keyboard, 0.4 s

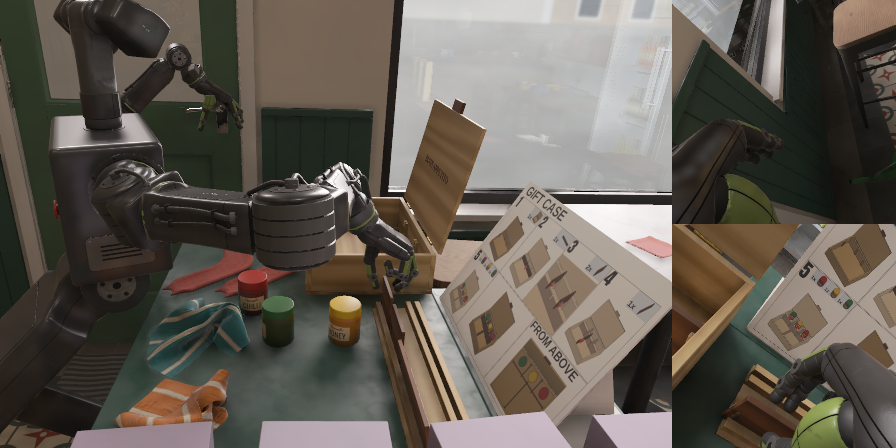R 114 466 839, -1 100 0, 100 1 8, 25, tips 15 27 125, 23 67 126, 6 68 126, -10 40 66, -21 39 59. L -332 318 1496, 0 100 0, -90 0 -45, 96, tips 15 12 123, 21 -106 124, 4 -106 125, -13 -107 122, -28 -104 102. Base. Camera 1347, 1 38 92, 100 -4 0

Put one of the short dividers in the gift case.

R> f14 s1
